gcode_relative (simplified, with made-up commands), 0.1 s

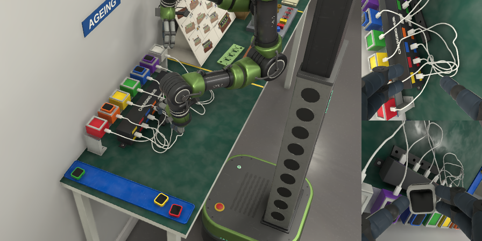R 453 47 215, -21 47 -86, -57 65 50, 32, tips 0 -25 146, 12 25 147, -12 25 146. L 288 372 181, 51 -41 -76, -72 28 -64, 46, tips 0 32 145, 12 -31 147, -12 -31 146. Base. Camera -214 1330 1292, 30 -63 -72, -90 -43 0

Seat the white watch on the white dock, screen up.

T1 G91 G1 X6.1 Y-5.6 Z-3.7 A-3.2 B-0.2 C-3.9 S17.8
T2 G91 G1 X-5.7 Y17.0 Z-3.6 A3.3 B4.0 C1.9 S45.7
